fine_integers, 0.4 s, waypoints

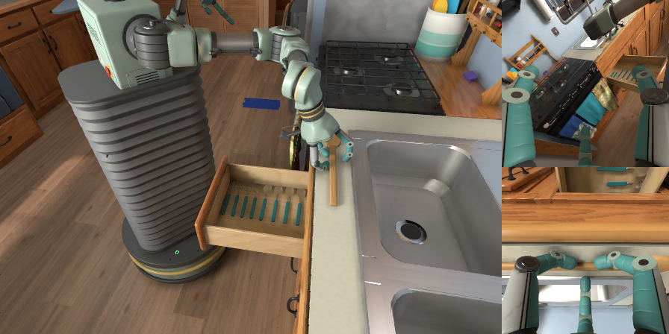R 319 -634 906, 30 -29 -91, 93 30 21, 38, tips 0 -22 132, 20 12 133, -30 18 146. L 429 78 1138, 18 -93 -31, -98 -18 -2, 142, tips 0 82 147, 71 -41 147, -71 -41 147. Camera -178 -1016 1419, 40 63 -67, 83 -56 -3
31949,-63406,90581,16469,21607,-748,3753,0,-2247,13237,1954,1157,13254,-3034,1769,14614,42895,7850,113810,15901,-13409,11710,14210,0,8202,14656,7111,-4104,14652,-7110,-4105,14652

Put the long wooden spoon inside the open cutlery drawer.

32738,-64240,90537,16463,21610,-754,3761,0,-2248,13282,1925,1171,13242,-3040,1797,14598,42915,7843,113802,15900,-13411,11706,14210,0,8202,14656,7111,-4104,14652,-7110,-4105,14652
